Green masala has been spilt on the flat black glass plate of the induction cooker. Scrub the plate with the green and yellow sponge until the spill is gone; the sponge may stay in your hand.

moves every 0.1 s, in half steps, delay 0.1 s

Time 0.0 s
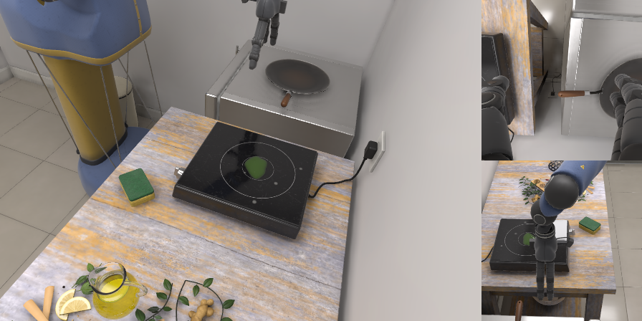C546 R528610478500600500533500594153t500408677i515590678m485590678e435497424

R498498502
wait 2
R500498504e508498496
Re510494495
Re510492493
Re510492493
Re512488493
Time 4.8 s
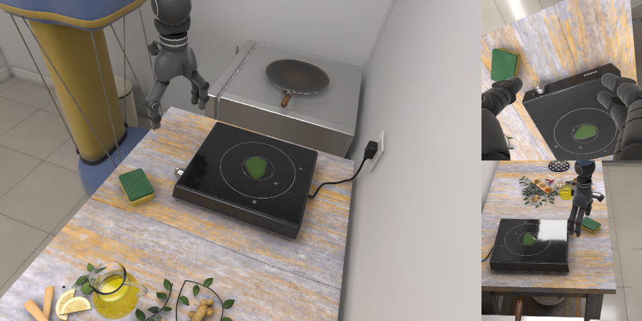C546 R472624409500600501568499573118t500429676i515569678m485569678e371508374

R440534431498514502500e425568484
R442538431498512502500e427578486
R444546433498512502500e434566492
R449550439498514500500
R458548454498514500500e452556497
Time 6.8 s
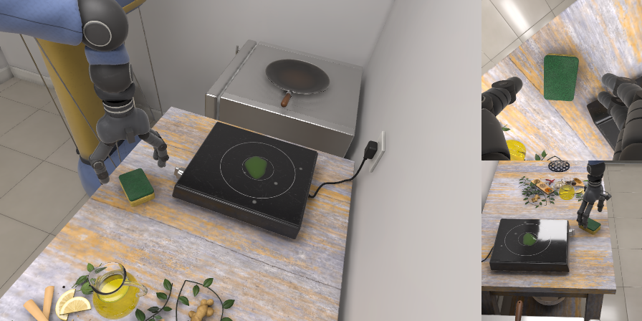C546 R446647378500600500583500555118t500429676i515569678m485569678e342536370

R507540490t500515500i500489500m500489500
R507550490i500488500m500488500e516516497
R504546496500502500500t500508500i500488500m500488500
R498534500i500488500m500488500
R498518502t500502500i500488500m500488500
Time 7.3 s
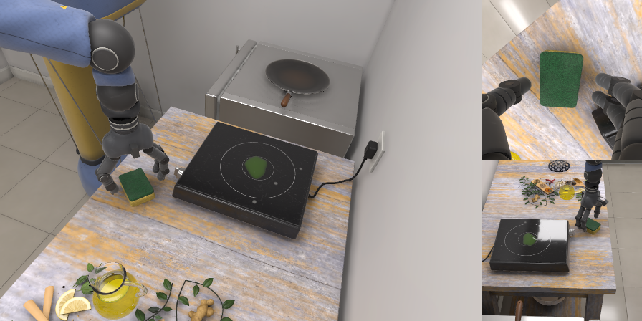C546 R448657376499600500584500555093t500443676i515558678m485558678e346538369

R498506504t500504500i500488500m500488500
Rt500507500i500488500m500488500
Rt500510500i500488500m500488500
Rt500512500i500495500m500495500
Rt500512500i500495500m500495500
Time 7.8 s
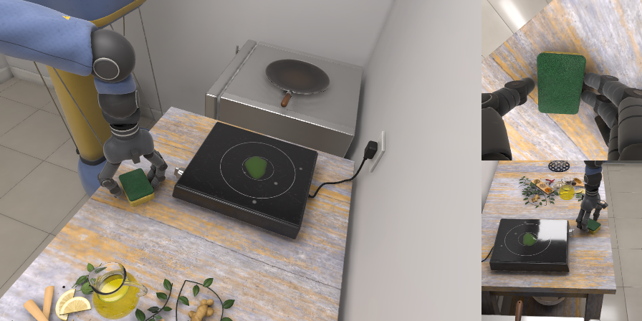C546 R448660376500600500584500554069t500449677i515540678m485540678e346539369

Rt500502500
Rt500513497i500486497m500486497
Rt500525493i500477494m500477494
Rt500533490i500473492m500473492
Rt500525493i500479495m500479495
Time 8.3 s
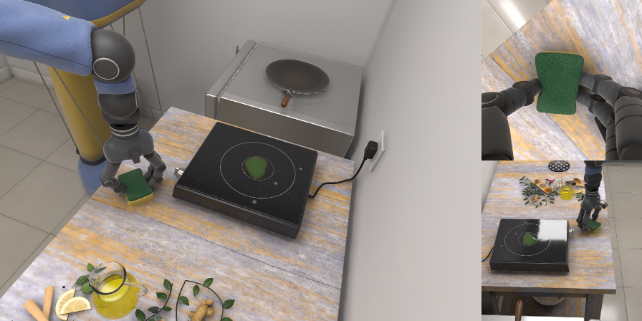C546 R448660376500600500584500554044t500463675i515530677m485529677e346539369

Rt500515496i500486497m500486497
Rt500507499i500492499m500492499
R498498502t500502501i500496501m500496501
Rt500501501i500498501m500498501
Rt500501500i500498500m500498500
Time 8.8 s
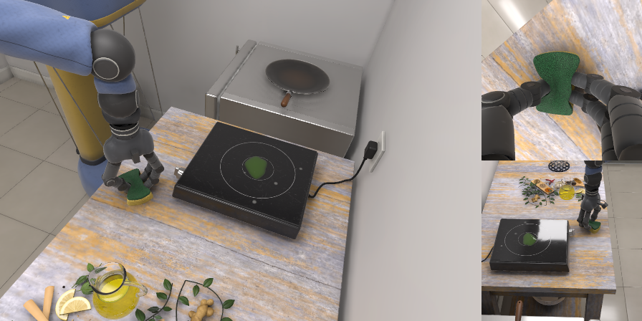C546 R448660376500600500584500554027t500472675i515521676m485521676e346539369

Rt500502500i500497500m500497500
Rt500502500i500497500m500497500
Rt500502500i500497500m500497500
Rm500497499
Rt500503499i500496499
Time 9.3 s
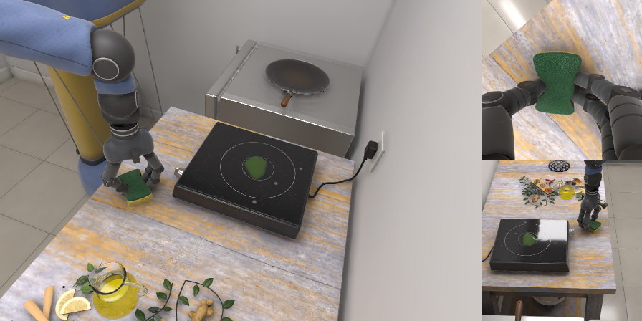C546 R448660376500600500584500554037t500466677i515525679m485525679e346539369

R498486502i500497499
R498466502
R508440504t500504499m500497499
R520416507
R540410508
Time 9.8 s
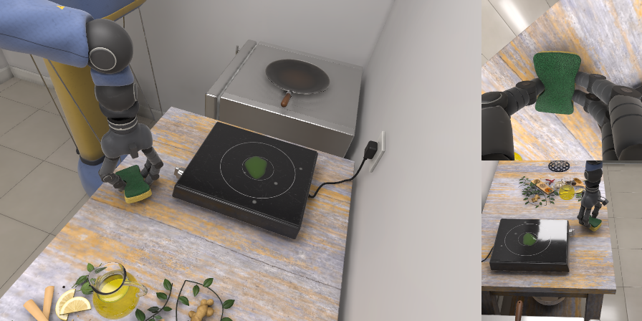C546 R448653375500600500584500554040t500463677i515526679m485526679e345538370

R561420511e562458499
R581438512
R591454515
R595472515
R597482515
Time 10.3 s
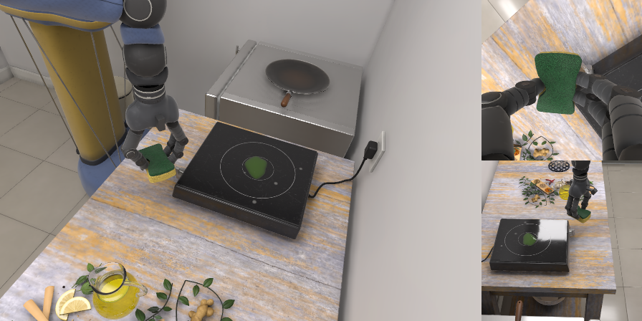C546 R466635378500600500584500554041t500463677i515526679m485526679e361528370

R599490515e602474511
R599496517e607476518
R599506517e601486519
R597512515e601496523
R593516515
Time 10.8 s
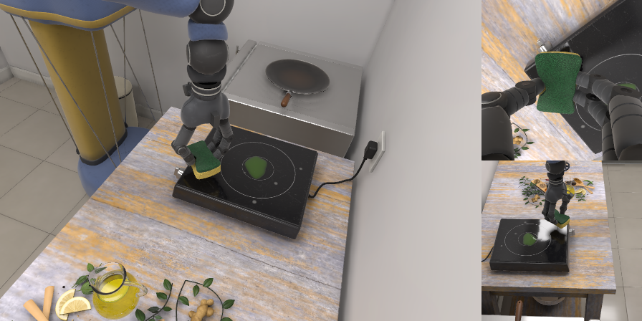C546 R493634382499600500584500554041t500463677i515526679m485526679e390521374

R587522515
R573524512
R555526511
R536524508
R520518505
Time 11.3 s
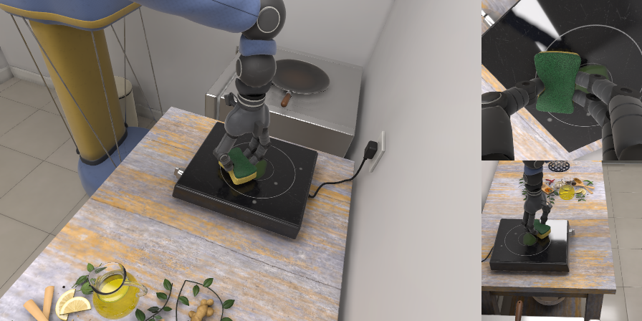C546 R516641385499600501584500554041t500463677i515526679m485526679e412522380

R508510502
hold
hold
hold
R514500509
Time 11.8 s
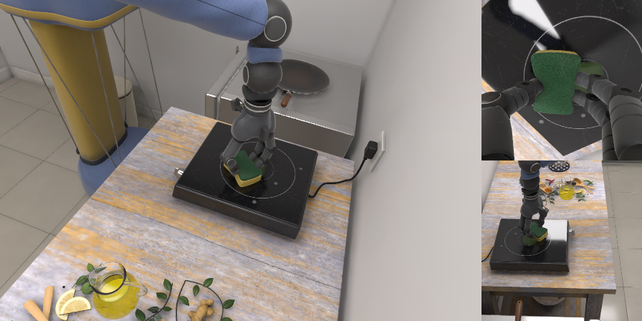C546 R519644385500600500584500554042t500462677i515526679m485526679e416524381

R537500520498500498500
R560498531
R574498540
R574500542500498500500
R564500538
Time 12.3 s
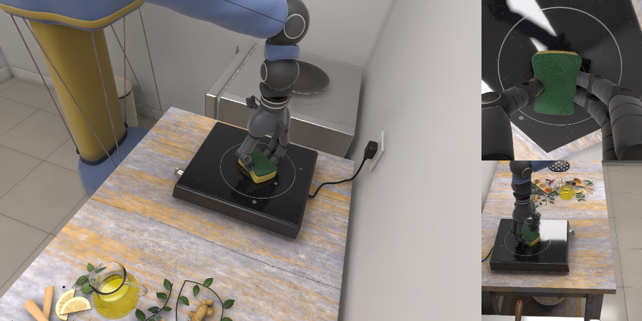C546 R530644390500600500584500554042t500462677i515526679m485526679e427525387

R531498518
R486498491
R450498467
R430500456
R428500458
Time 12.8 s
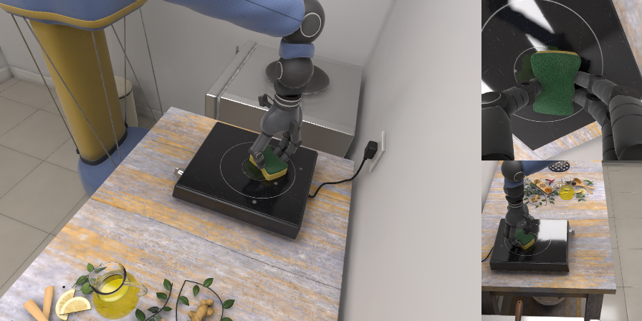C546 R534644391500600500584500555042t500462677i515526679m485526679e430526388

R434500462
R463500484
R505500514
R540500540
R559500553
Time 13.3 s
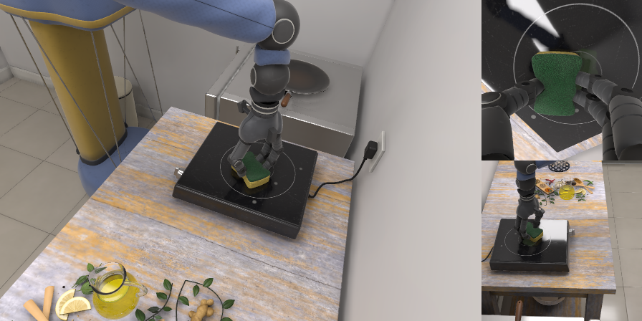C546 R524644385501600500584499555042t500462677i515526679m485526679e420526383

R561500557
R553500555
R522500535
R480498505
R445498481
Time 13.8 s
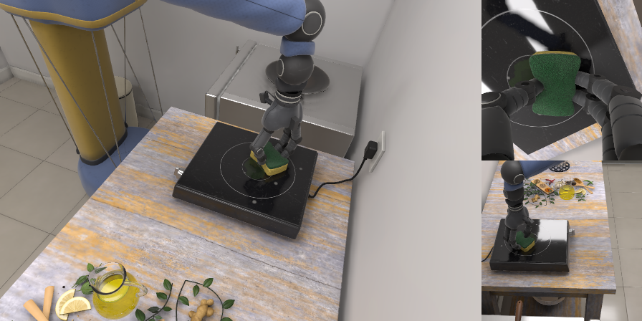C546 R537645396500600500584500555042t500462677i515526679m485526678e433527390

R426500470
R424500466
R430500468
R461500486
R505500514
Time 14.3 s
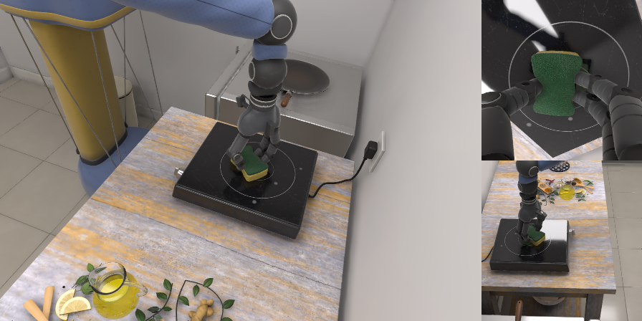C546 R521645389501600500584499555042t500462677i515527679m485527679e416528381

R542500536
R562500547
R566500548
R562500543
R533500522
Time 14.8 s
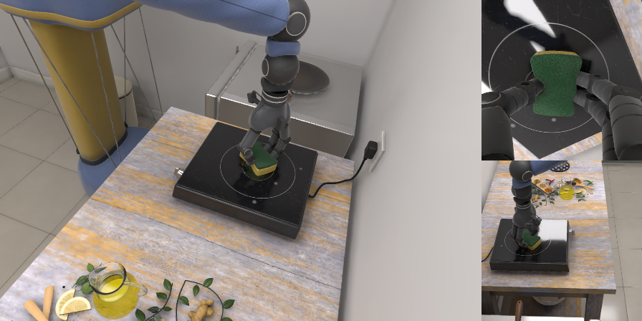C546 R531645396500600500584500555042t500462677i515526679m485526678e427529386

R488500491
R454498463
R435500450
R433500448
R440500453
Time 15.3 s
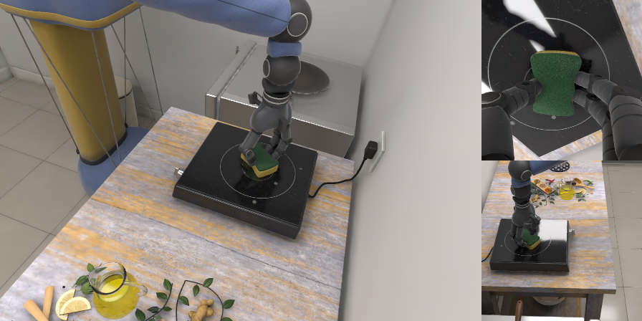C546 R528645393500600500584500555042t500462677i515527679m485526679e423529384

R460500468
R481500485
R492500498
R494500500
hold
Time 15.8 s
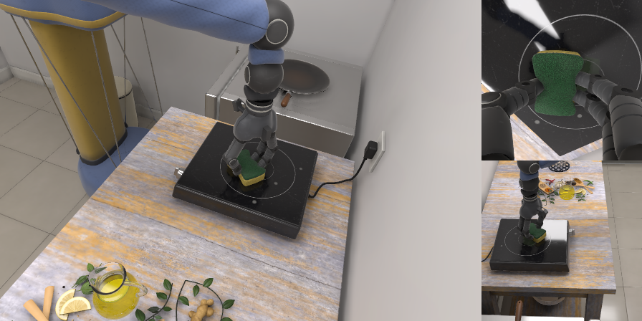C546 R520645386501600500584500555042t500463677i515527679m485527679e415530380

R502486508e508492504
R505470516e515470511
R514456535e525456517
R527448564e537446526
R538448584e552456533
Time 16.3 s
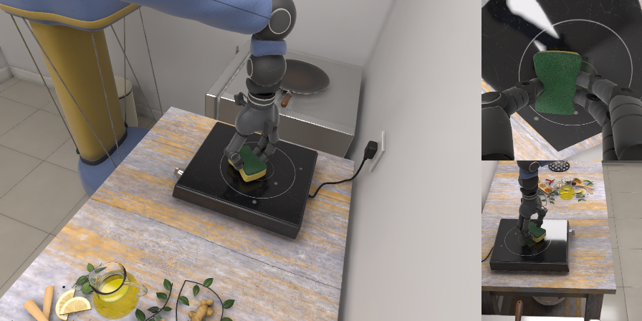C546 R522640389500600500584500555042t500462677i515527679m485527679e417524382

R543456592e558472535
R542468584e556486533
R534476572e549492529
R525480553500502500500e537490524
R514482535e527488519
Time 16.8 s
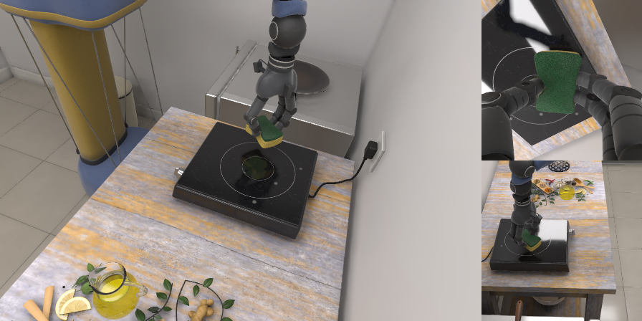C546 R533630410500600499584500555042t500462677i515527679m485527679e430515390

R507486520e515488513
R501490510e510498507
hold
hold
hold
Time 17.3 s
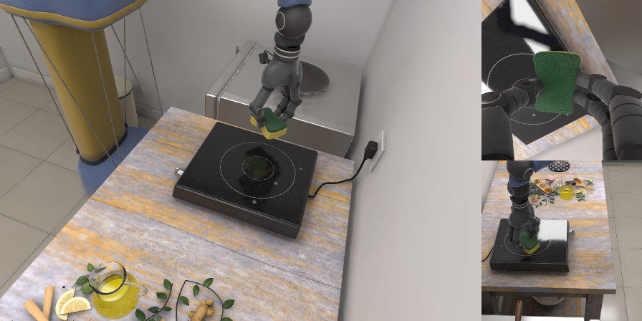C546 R535628415500600499584500554042t500462677i515527679m485527679e433512393

hold
hold
hold
hold
R498498502
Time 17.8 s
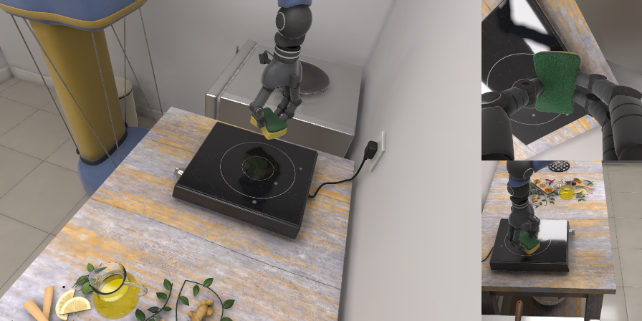C546 R535628415500600499584500554042t500462677i515527679m485527679e433512393

hold
hold
hold
hold
hold
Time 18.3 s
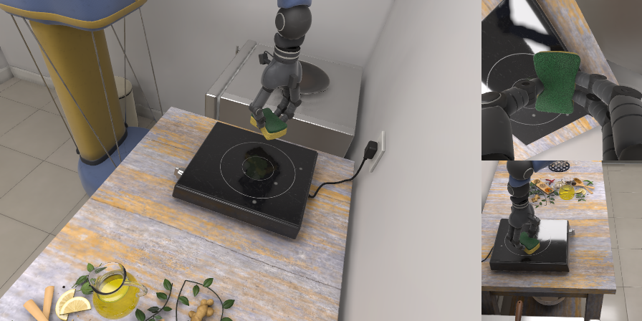C546 R535628415500600499584500554042t500462677i515527679m485527679e433512393

hold
hold
hold
hold
hold
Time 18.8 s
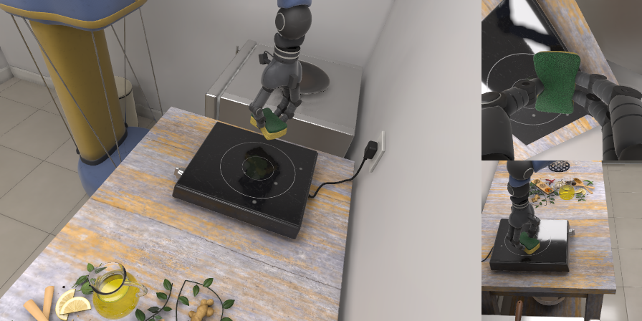C546 R535628415500600499584500554042t500462677i515527679m485527679e433512393

done
